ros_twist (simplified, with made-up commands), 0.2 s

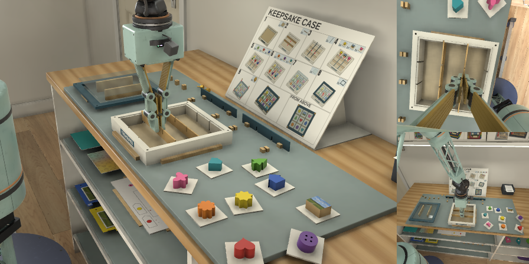R 103 -559 60, 0 0 -100, -77 64 0, 2. Base. Camera -879 -1059 546, 84 33 -43, 37 -93 0

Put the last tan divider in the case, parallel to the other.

twist: {linear: {x: 0.000, y: 0.001, z: -0.039}, angular: {x: 0.00, y: 0.00, z: 0.00}}
gripper: {position: 0.000}
cmd_vel: {linear: {x: 0.000, y: 0.000}, angular: {z: 0.00}}
